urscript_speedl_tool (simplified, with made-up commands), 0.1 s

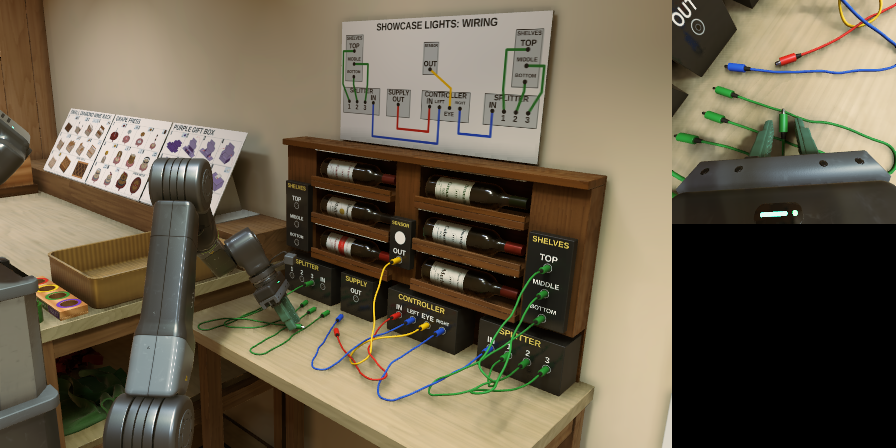R -98 615 1349, 52 85 -8, -16 0 -99, 30. Base. Camera 1414, 0 26 97, 100 -1 0

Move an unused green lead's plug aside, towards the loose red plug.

speedl(in_tool([0.000, 0.000, 0.000, 0.00, 0.00, 0.00]), a=5)
rq_move(186)
set_base([0.000, 0.000, 0.00])
